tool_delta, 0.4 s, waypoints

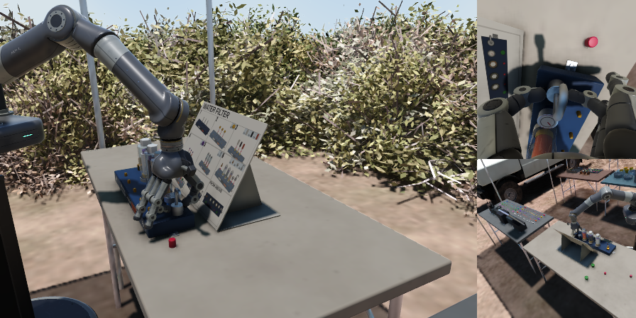R -183 460 972, 0 100 0, -80 0 -60, 36, tips 0 -31 157, 30 99 175, 0 29 160, -30 103 173. Base. Camera 518, -1 31 95, 100 2 0

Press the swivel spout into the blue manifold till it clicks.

R501501480500500499502t500499500i500521486m500501500r500518486 B500500500
